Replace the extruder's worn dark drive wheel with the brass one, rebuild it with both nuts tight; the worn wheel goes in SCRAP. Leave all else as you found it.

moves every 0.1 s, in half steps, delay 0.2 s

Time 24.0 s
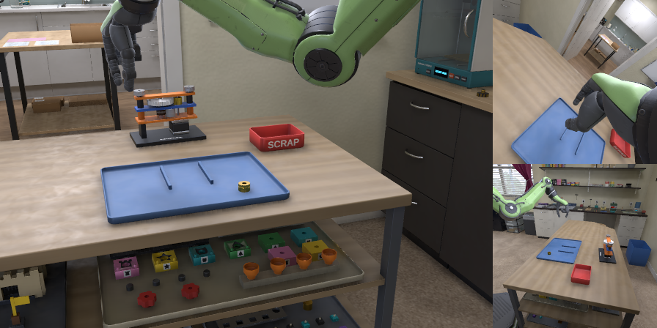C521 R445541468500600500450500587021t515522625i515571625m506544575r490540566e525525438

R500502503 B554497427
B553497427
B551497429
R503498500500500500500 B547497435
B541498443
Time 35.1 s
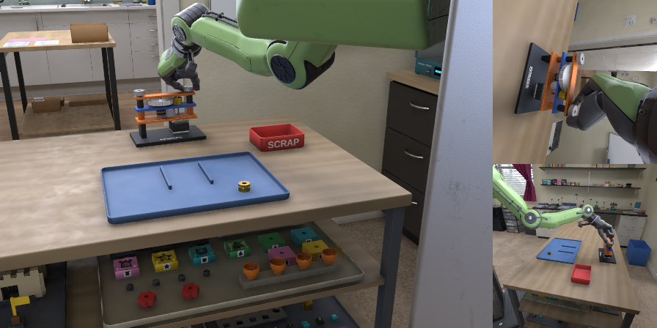C521 R461565554534570563407512536015t515526624i515567626m507545563r490542556e519532466

Rt500497500i500504499m500498507r500499505
Rm500498507r500499505
R500498500497504502500m499500506r500499505
R500496503480526510500i500499500r500499505
R499494508461552522500
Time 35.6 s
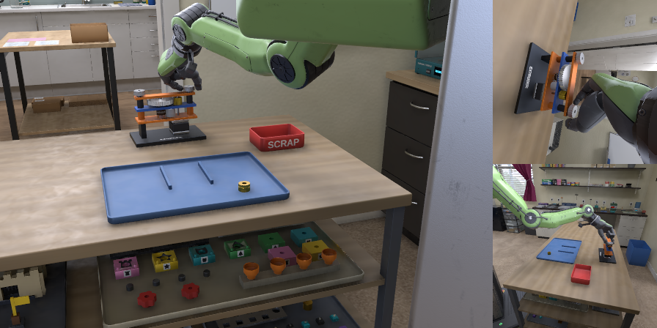C521 R461564554534571562408512537020t515522624i515572625m507543571r490541562e519532466

R497492512456572531500m500501502
R500494513458582537500
R506494511465590544500
R509496508473596548500
R512498506482600549500
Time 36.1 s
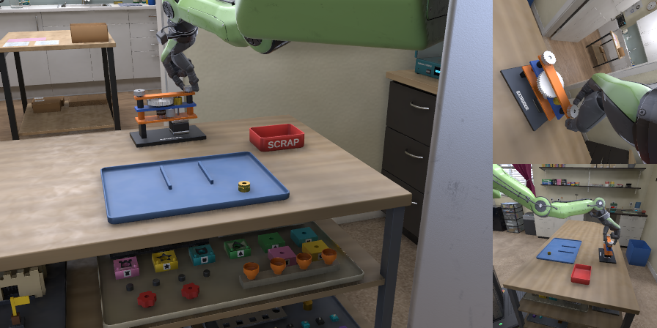C521 R461564555530595506447511584021t515522624i515572625m506544574r490540566e506516475

R511498504492600549500t500504500i500497500
R510500500502596549500i500496500
R509500496508590551500t500504500
R510502493517576552500t500504500i500496500
R511504492521560552500i500496500
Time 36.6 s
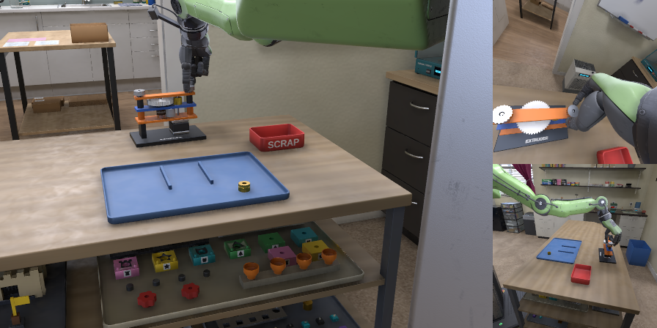C521 R461564555478597495529511595016t515526624i515569625m506544574r490540566e511519475

R508502494516534535500t500503500i500496500
R502500499507510512500t500501500i500499500
R494500505491486484500t500507498i501494498m500500498r500500498
R490498507481468464500t501513497i502489497m500500497r500500497
R489496506481448454500t501514496i502488496m500500497
